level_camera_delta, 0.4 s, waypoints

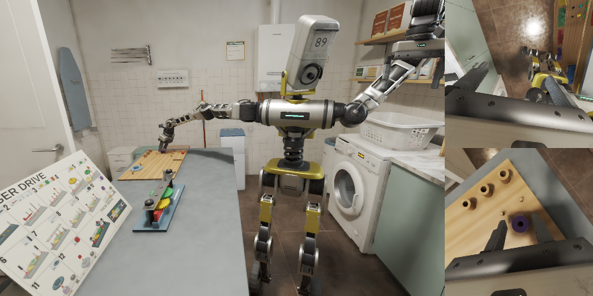R -431 462 1420, -44 88 19, 41 0 91, 48. L 562 42 675, 0 100 0, -92 0 40, 110. Base. Camera 507, -1 32 95, 100 3 0

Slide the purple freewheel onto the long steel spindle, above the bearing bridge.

R500514501500500500500 L500500500 B500500500
